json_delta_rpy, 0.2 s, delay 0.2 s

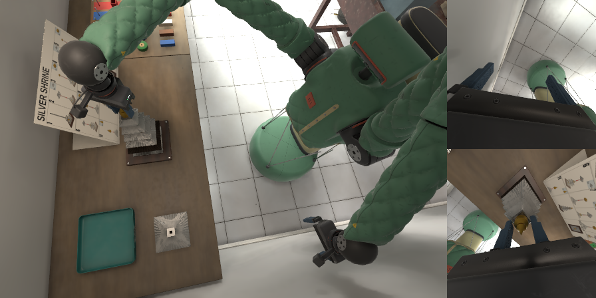R 899 -145 296, 0 0 -100, 79 -61 0, 37. L 440 455 130, 0 0 -100, 0 -100 0, 110. Base. Camera 772 230 880, -19 -25 -95, -92 38 9

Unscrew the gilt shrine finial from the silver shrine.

{"right": {"position": {"x": -0.2, "y": 0.1, "z": 0.0}, "rotation": {"roll": 0.1, "pitch": 0.1, "yaw": -21.7}}}
